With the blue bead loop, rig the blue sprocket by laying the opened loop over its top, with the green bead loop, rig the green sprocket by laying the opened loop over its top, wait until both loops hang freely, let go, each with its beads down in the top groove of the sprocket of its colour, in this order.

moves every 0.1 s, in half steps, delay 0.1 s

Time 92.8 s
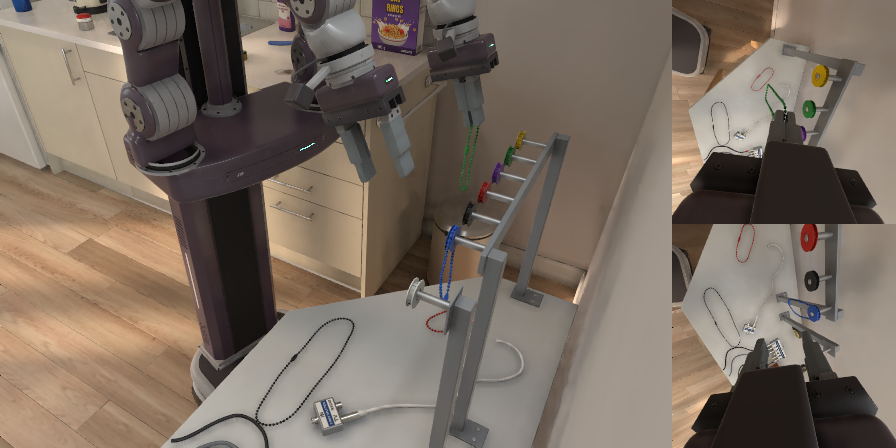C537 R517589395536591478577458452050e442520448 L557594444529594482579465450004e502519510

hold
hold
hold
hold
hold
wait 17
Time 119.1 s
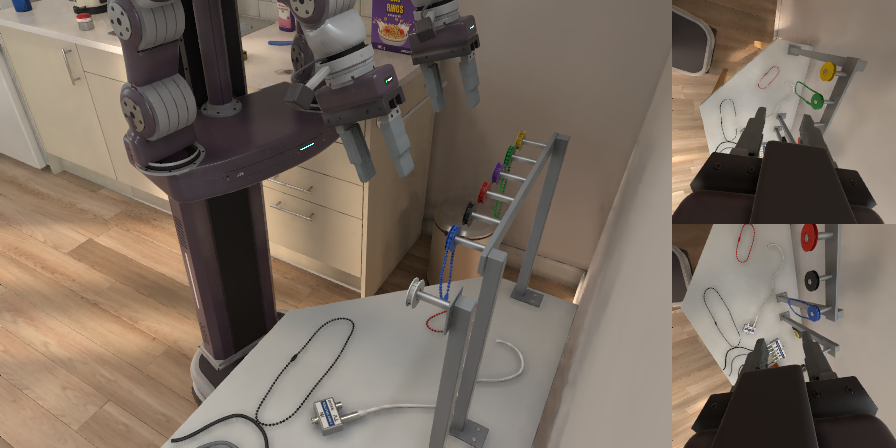C537 R517589395536591478577458452050e442520448 L549588448529594482580466450050e497517515

hold
hold
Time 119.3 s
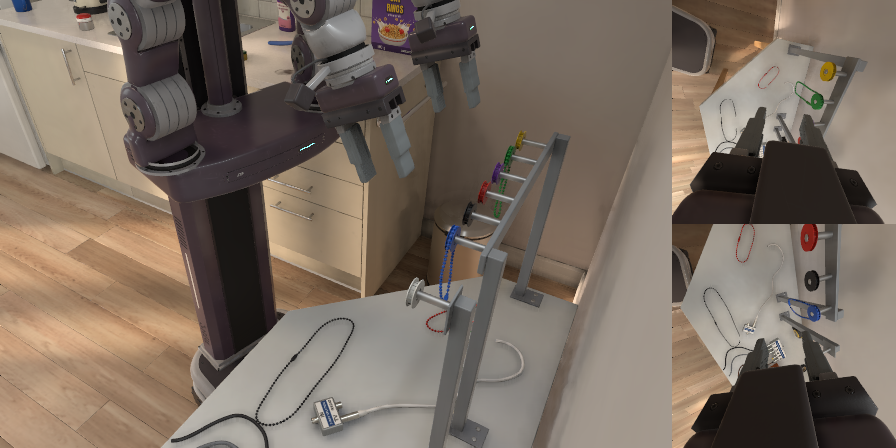C537 R517589395536591478577458452050e442520448 L549588448529594482580466450050e497517515

done
